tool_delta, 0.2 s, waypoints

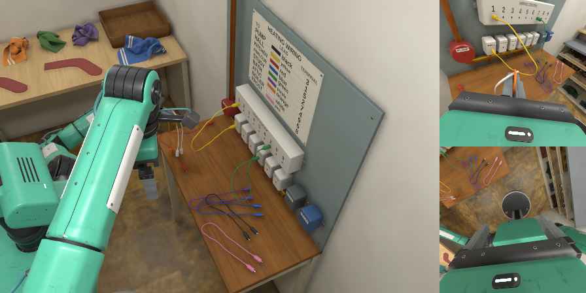R -142 577 456, 0 100 0, 16 0 -99, 110. L -196 1065 1128, 90 36 -24, -26 0 -97, 3. Base. Camera 2110, 0 74 67, 100 1 0

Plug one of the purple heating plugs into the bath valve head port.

R500500500500500500500 L501500499500500500497 B500500500
